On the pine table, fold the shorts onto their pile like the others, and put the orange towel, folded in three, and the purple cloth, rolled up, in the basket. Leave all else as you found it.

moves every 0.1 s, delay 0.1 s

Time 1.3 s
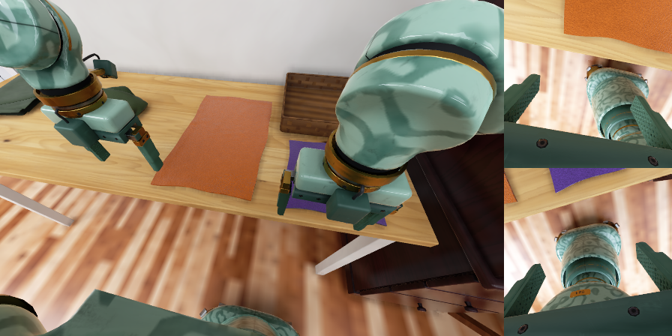C553 R526574280500600500598500478110e599525278 L439572309499600500598501478110e383493270 E512552

hold
E510497
E536490
E569481
E597474
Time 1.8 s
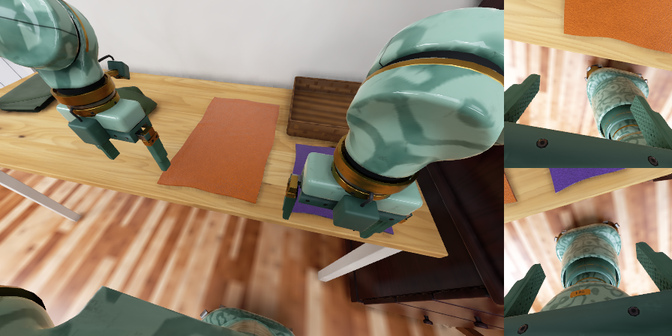C552 R530574278500600500596500471110e602526271 L445572313499600500596501471110e386494278 E516551

E608471
E599474
E570481
hold
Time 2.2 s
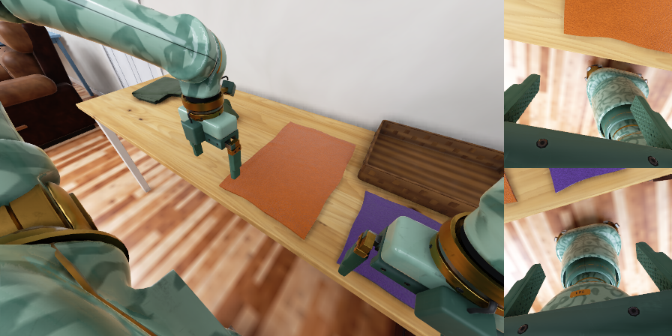C545 R547577260500600500575500434110e609528223 L484574327500600501575501434110e416496319 E541544

hold
hold
hold
hold
hold
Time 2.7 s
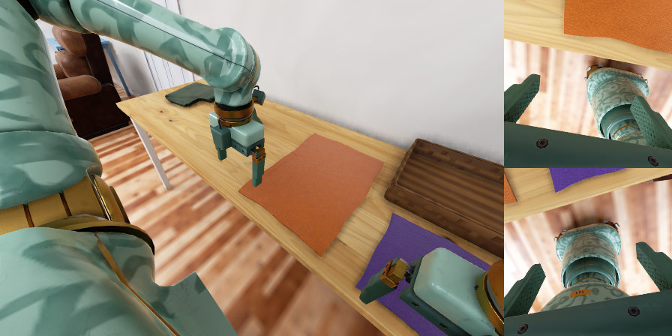C544 R549577255500600500569500428110e608528213 L492575328500600501569501428110e424496326 E546543

hold
B500501500
B500504500
B500508500
L499500500 B500512500
B500516500
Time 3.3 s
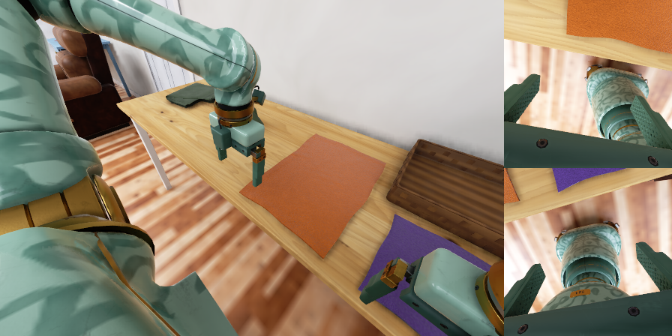C544 R549577255500600500569500428110e609528213 L492575328500600501569501428110e424496326 E546543

B500520499
B500524499
B500527500
R499499500 B500531500
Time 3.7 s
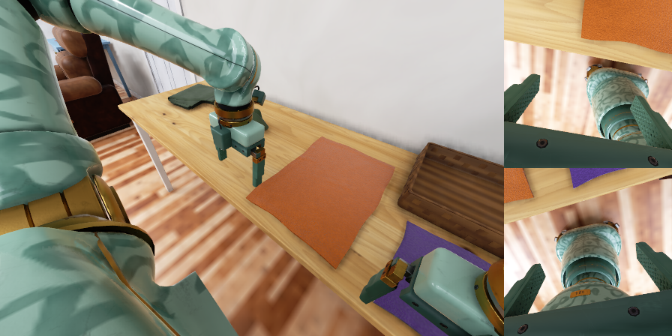C544 R549577255500600500569500428110e609529212 L492575328500600501569501428110e425496325 E546543

B500534499
B500537499
B500540499
B500544500
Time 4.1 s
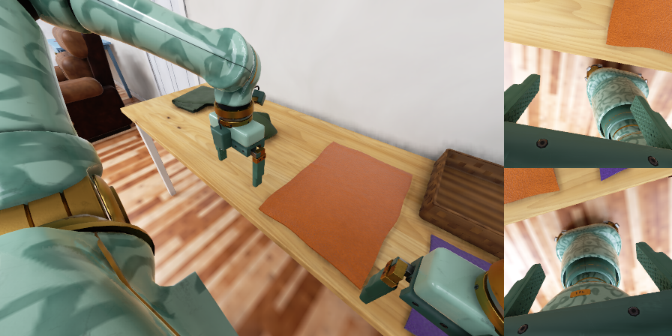C544 R549577255500600500569500428110e610528212 L492575328500600501569501428110e425496324 E546543

B500547499
B500549499
B500552499
B500554499
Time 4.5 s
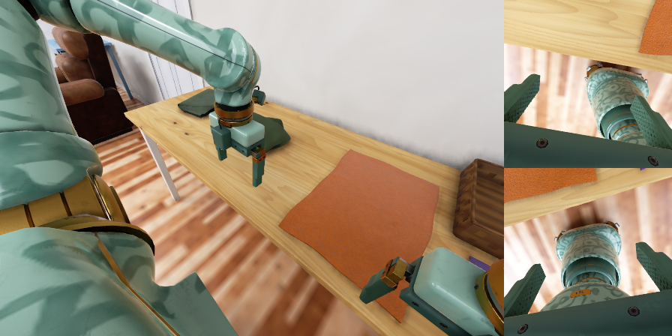C544 R549577255500600500569500428110e610528212 L492575328500600501569501428110e426496324 E546543

B500556499
B500559499
B500561499
B500561499
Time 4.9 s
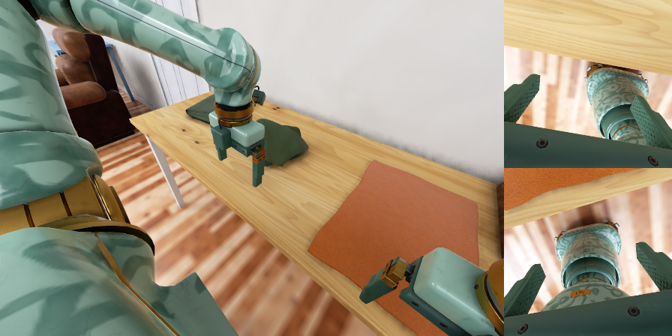C544 R549577255500600500569500428110e610528211 L492575328500600501569501428110e426496324 E546543

B500563499
B500564499
B500565499
B500565499
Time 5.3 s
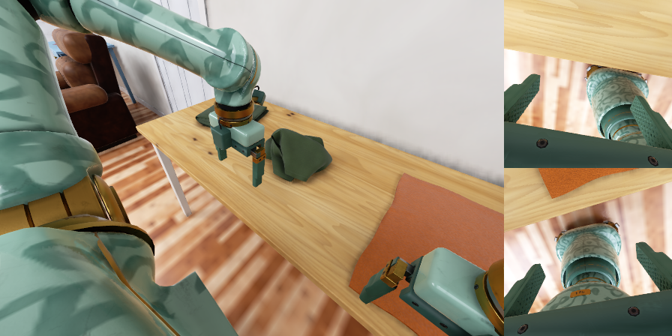C544 R549577255500600500569500428110e611528211 L492575328500600501569501428110e426496323 E546543

B500565499
B500566499
B500566499
B500566499
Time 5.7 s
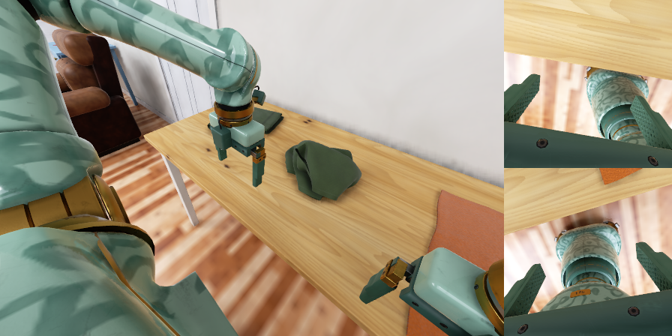C544 R549577255500600500569500428110e611528211 L492575328500600501569501428110e426496323 E546543

B500564499
B500563499
B500563499
B500562499
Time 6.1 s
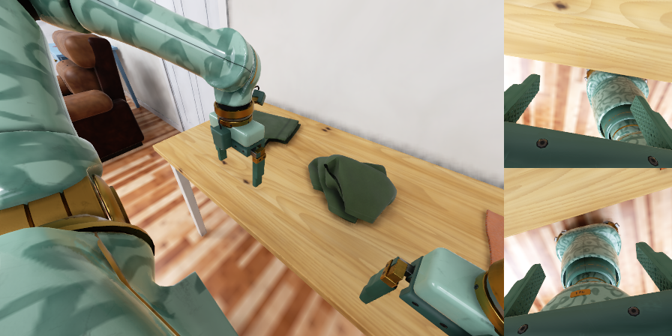C544 R549577255500600500569500428110e610528211 L492575328500600501569501428110e426496324 E546543

B500560499
B500559499
B500557499
B500555499
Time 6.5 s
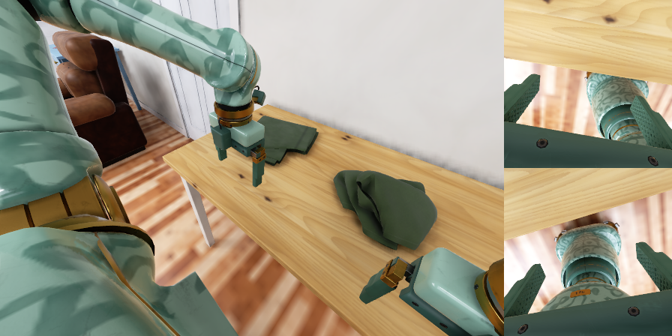C544 R549577255500600500569500428110e610528211 L492575328500600501569501428110e426496324 E546543

B500552499
B501550499
B500547500
B500545500
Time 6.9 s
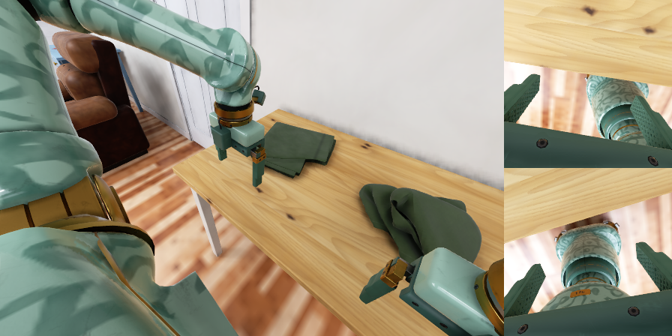C544 R549577255500600500569500428110e610528212 L492575328500600501569501428110e426496324 E546543

B500541499
B500538499
B500535499
B500531499
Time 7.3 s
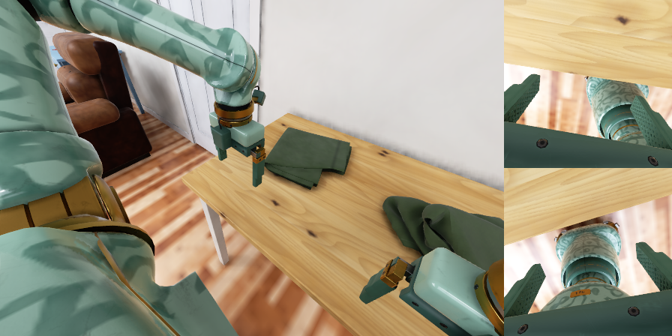C544 R549577255500600500569500428110e609528212 L492575328500600501569501428110e425496325 E546543

B500527500
B500524500
B500521500
B500517499
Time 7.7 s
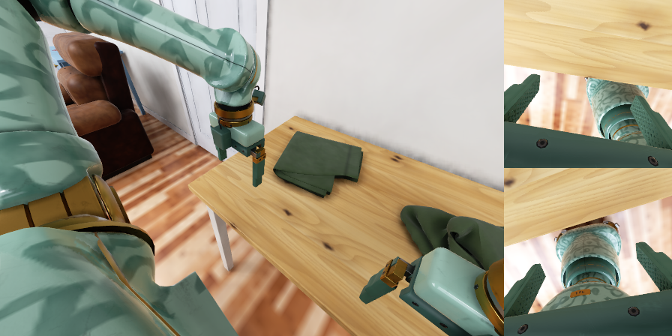C544 R549577255500600500569500428110e609528213 L492575328500600501569501428110e425496325 E546543

B500513500
B500509500
hold
hold
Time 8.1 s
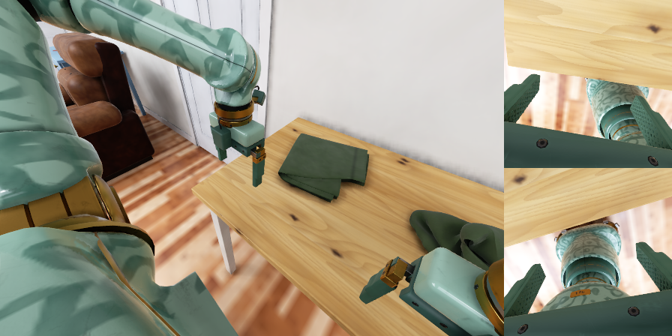C544 R549577255500600500569500428110e609528213 L492575328500600501569501428110e424496326 E546543

hold
hold
hold
E498500
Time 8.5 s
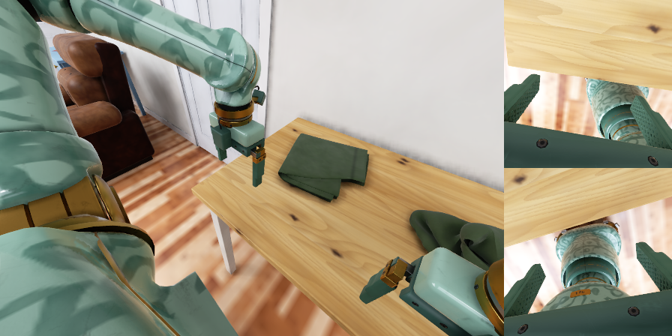C544 R549577255500600500569500428110e608528213 L492575328500600501569501428110e424496326 E546543

E484500
E456500
E421500
E391500
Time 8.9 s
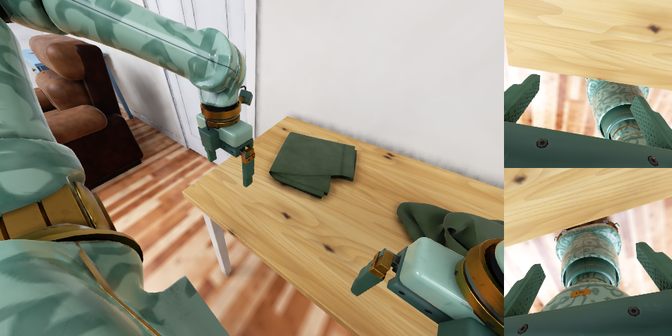C544 R546577260500600500576500435110e609528224 L483575327500600501576501435110e415496318 E540543

E374500
E375500
E393500
E426500
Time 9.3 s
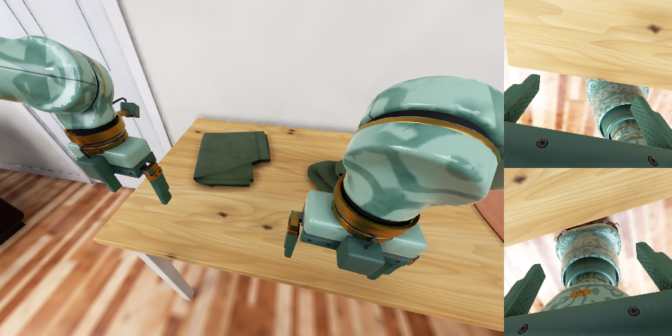C544 R526577279500600500598500480110e598528278 L438575307499600500598501480110e382496266 E511543

hold
hold
hold
hold
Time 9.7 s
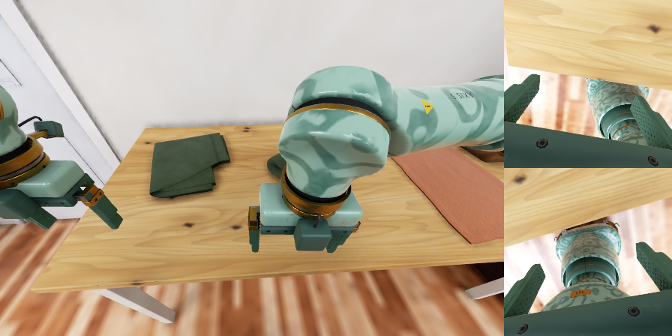C544 R516577283500600500600500499110e587528296 L424575293499600500600501499110e378496243 E500543

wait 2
R503499500
R520498505
R538497510
R547496512
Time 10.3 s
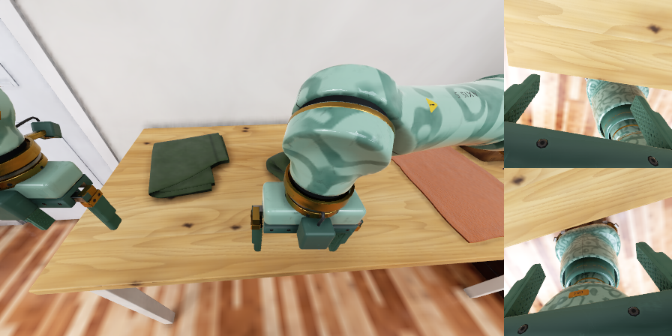C544 R519577284500600500600500499110e591528295 L424575293500600500600500499110e378496243 E500543

R548496513500499500500
R547495513
R547495513
R548496513
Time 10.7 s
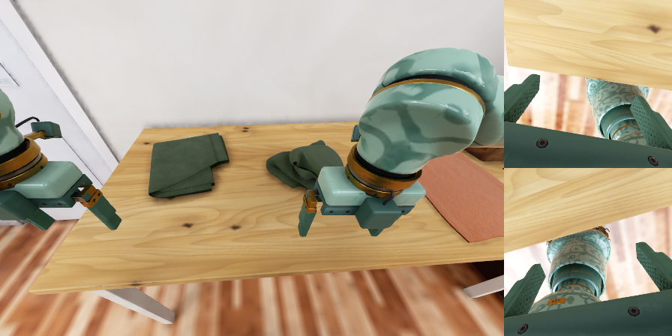C544 R538575290499600500600501500110e611528282 L424575293500600500600500499110e377496243 E500543

R548495514
R547495513
R547495513500499499500
R548495514
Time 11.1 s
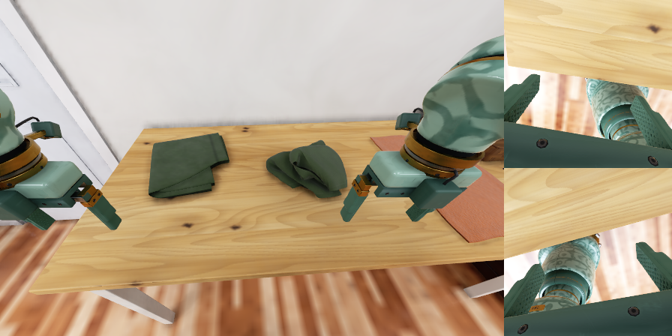C544 R559573295499600500600501500110e625529266 L424575293499600500600501499110e377496243 E500543

R546496513
R535497510
R522498507
R516498505e504498492
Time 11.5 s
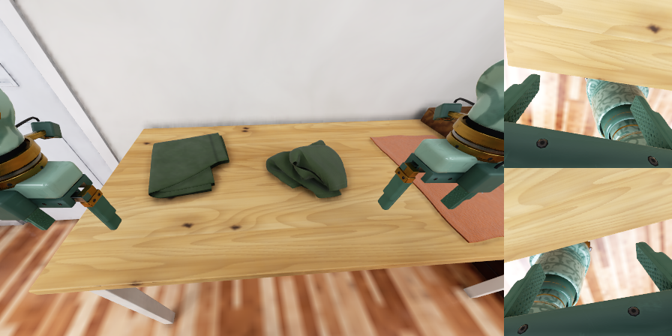C544 R577572300499600500600501501110e631531254 L424575293499600500600501499110e377496243 E500543

R514498504500499500500e502487489 Le500498500
R513498504e500476486
R513499504e497466484
R513499505e492457484
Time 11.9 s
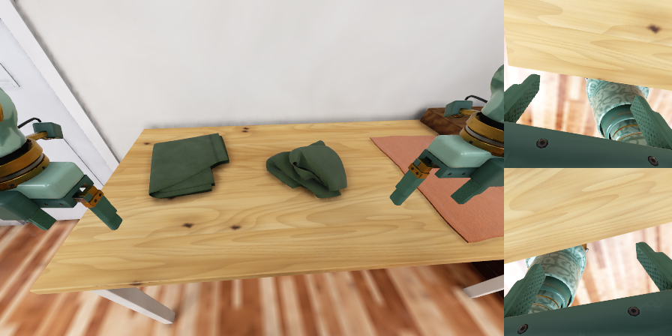C544 R583572302500600500600500502110e632526249 L424575293499600500600501499110e377496243 E500543

R512498503e492464486
Re496482492
hold
hold
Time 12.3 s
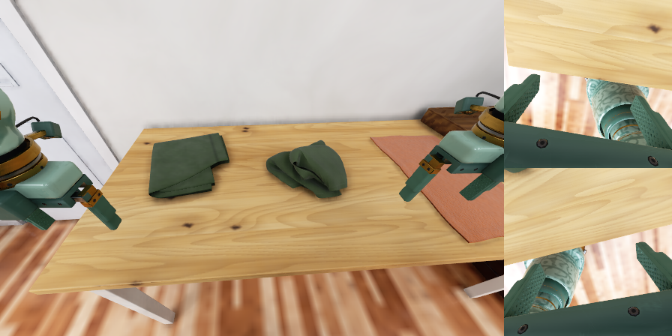C544 R588571304500600500600500502110e630513244 L424575293499600500600501499110e378496243 E500543

hold
hold
hold
hold
B503495501
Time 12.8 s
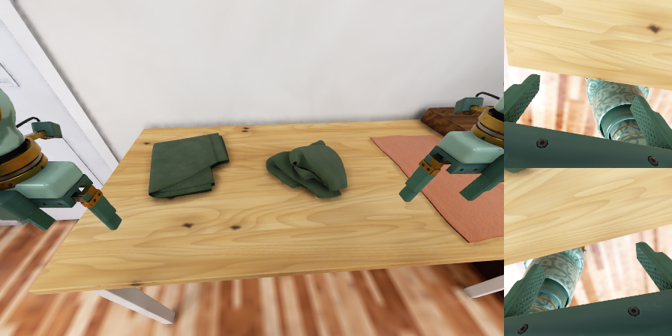C544 R588571303500600500600500502110e630513244 L424575293499600500600501499110e378496243 E500543

B507487503
B513478505
B518471507
B521465509
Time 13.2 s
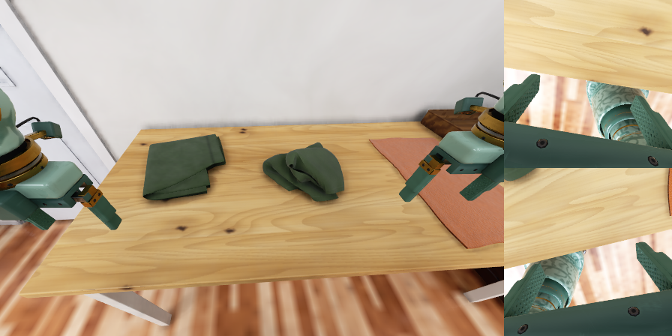C544 R588571304500600500600500502110e628513243 L424575293499600500600501499110e376496242 E500543

B524460510
B525458510
B525458510
B524460510
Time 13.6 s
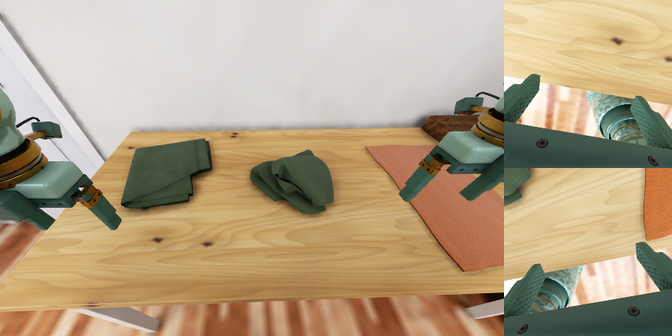C544 R588571303500600500600500502110e627513242 L424575293499600500600501499110e375496242 E500543

B521465509
B518470507
B513478505
B508486503
